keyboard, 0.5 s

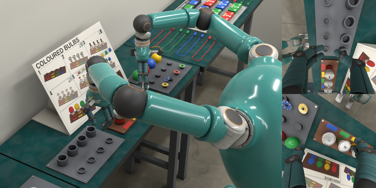R 25 1043 1619, 2 100 -7, 4 -7 -100, 126, tips 0 -74 146, 12 74 147, -12 73 147. L -127 1035 1303, 1 100 -1, -88 1 47, 26, tips 0 22 146, 12 -21 147, -12 -21 146. Base. Camera 1143, 1 57 82, 100 -2 0

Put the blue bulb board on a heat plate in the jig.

R> d27 r5 w29 k2 e7 j1 x21 thumb 0 14 0 index 0 -15 0 middle 0 -15 0
